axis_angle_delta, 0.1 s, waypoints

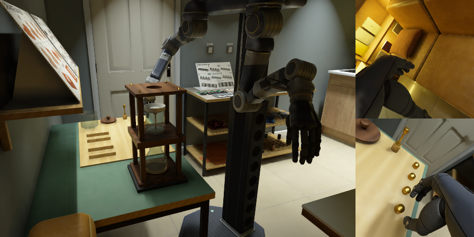R 234 -475 87, 0 0 -100, -25 -97 0, 39, tips 15 20 124, 24 74 125, 6 74 125, -10 40 66, -21 39 59. L 223 480 237, 0 0 -100, -70 -72 0, 96, tips 15 12 123, 21 -106 124, 4 -106 125, -13 -107 122, -28 -104 102. Base. Camera 853 857 547, -51 -80 -32, -85 53 0

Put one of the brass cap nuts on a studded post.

right position: -0.3 -1.0 -2.9; rotation: -0.01 0.04 -1.00 1.6; gripper: 4.0; thumb: 0.0 0.0 0.0; index: 0.0 0.0 0.0; middle: 0.0 0.0 0.0; ring: 0.0 0.0 0.0; little: 0.0 0.0 -0.1
left position: 0.0 0.0 0.0; rotation: 0.17 0.97 0.18 0.3
base: 0.0 0.0 0.0
